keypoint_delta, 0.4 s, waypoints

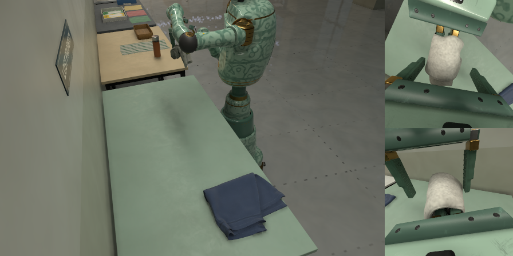R -97 604 1489, -71 23 -67, -70 -12 70, 7. L -89 584 1467, 8 99 7, 69 0 -72, 110. Base. Camera 1791, -2 63 78, 100 3 0

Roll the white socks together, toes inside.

R500501500497499502503500496 L505507506502501496498501505 B500500500
